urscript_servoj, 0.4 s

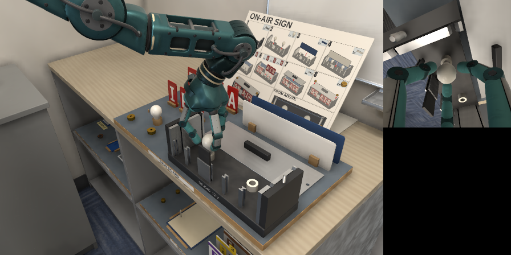R joints 7 46 31 14 -112 27, 535 -39 104, 1 -7 -100, 85 -52 5, 41, tips 0 -29 152, 25 14 152, -25 14 152. Torso joints 830. Base. Camera 313 -598 555, 25 78 -57, 94 -34 -6
servoj([0.1150, 0.7969, 0.5453, 0.2363, -1.9500, 0.4780])
rq_move(185)
set_thumb([0.000, -0.029, 0.152])
set_index([0.025, 0.014, 0.152])
set_middle([-0.025, 0.014, 0.152])
set_torso([0.830])
set_base([0.000, 0.000, 0.0000])

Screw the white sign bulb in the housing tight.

servoj([0.0099, 0.7277, 0.6824, -0.2761, -2.0030, -0.3580])
set_middle([-0.024, 0.014, 0.152])
set_base([0.000, 0.000, -0.0001])
